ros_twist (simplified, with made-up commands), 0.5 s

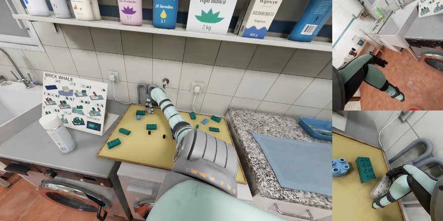R 433 -695 883, 0 1 -100, 83 -56 0, 76, tips 12 -5 105, 21 83 106, 5 83 106. L 541 148 1095, 0 0 -100, -100 0 0, 81, tips 13 10 103, 18 -89 104, 3 -90 105. Base. Head -66 36. Camera 70 -81 1432, 28 -74 -61, -91 -41 7

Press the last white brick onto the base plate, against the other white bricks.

right_twist: {linear: {x: -0.001, y: 0.001, z: -0.007}, angular: {x: -0.01, y: 0.00, z: 0.00}}
right_gripper: {position: 0.073}
right_thumb: {thumb_x: 0.000, thumb_y: 0.006, thumb_z: 0.000}
right_index: {index_x: -0.002, index_y: -0.002, index_z: 0.000}
right_middle: {middle_x: 0.000, middle_y: -0.004, middle_z: 0.000}
left_twist: {linear: {x: 0.000, y: 0.000, z: 0.000}, angular: {x: 0.00, y: 0.00, z: 0.00}}
left_gripper: {position: 0.081}
left_thumb: {thumb_x: 0.000, thumb_y: 0.000, thumb_z: 0.000}
left_index: {index_x: 0.000, index_y: 0.000, index_z: 0.000}
left_middle: {middle_x: 0.000, middle_y: 0.000, middle_z: 0.000}
cmd_vel: {linear: {x: 0.000, y: 0.000}, angular: {z: 0.000}}
head: {pan: 0.00, tilt: 0.00}
